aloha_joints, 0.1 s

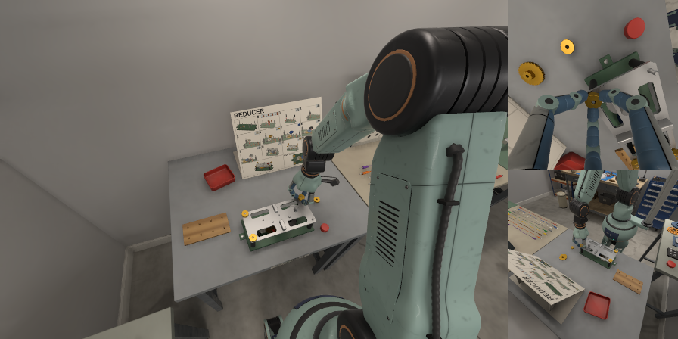R joints 7 26 120 1 30 -137, 417 -49 85, 0 0 -100, -63 78 0, 19, tips 0 -18 146, 15 9 146, -15 8 146. Torso joints 316. Base. Camera 46 197 715, 64 -11 -76, -17 -99 0
[0.117, 0.454, 2.086, 0.023, 0.519, -2.388, 0.13, 0.000, -0.018, 0.146, 0.015, 0.009, 0.146, -0.015, 0.008, 0.146, 0.316, 0.000, 0.000, 0.000]

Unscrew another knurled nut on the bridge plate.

[0.117, 0.451, 2.087, 0.025, 0.522, -2.825, 0.04, 0.000, -0.019, 0.146, 0.016, 0.010, 0.146, -0.016, 0.008, 0.146, 0.316, 0.000, 0.000, 0.000]
